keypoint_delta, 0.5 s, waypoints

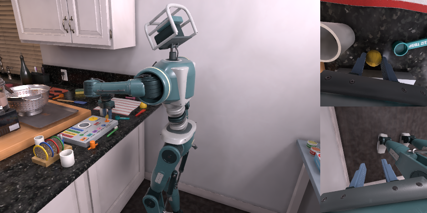R 229 1051 1415, -3 96 -27, -18 -28 -94, 40. L -351 597 1287, 1 100 1, 86 -1 -51, 38. Base. Camera 1529, 1 37 93, 100 -2 0

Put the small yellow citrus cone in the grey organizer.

L492434494497501507502501492 B500500500
